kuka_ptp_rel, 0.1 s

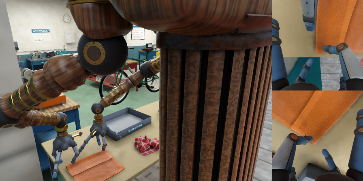R joints 17 70 -120 72 77 -56 75, 670 -40 53, -1 0 -100, 98 -18 0, 55, tips 0 -37 179, 146 0 157, 0 37 179, -146 0 158. L joints 38 64 -114 77 67 -63 95, 680 201 54, -1 0 -100, -71 -70 0, 55, tips 0 37 179, 145 0 158, 0 -37 179, -146 0 157. Torso joints 574. Base. Camera -329 498 789, 72 -63 -29, -66 -75 -3

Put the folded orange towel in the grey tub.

R: PTP_REL {A1 -0.32, A2 -0.55, A3 0.08, A4 -1.00, A5 0.00, A6 0.25, A7 -0.51}
L: PTP_REL {A1 -0.08, A2 -0.50, A3 -0.04, A4 -0.90, A5 -0.12, A6 0.41, A7 -0.58}
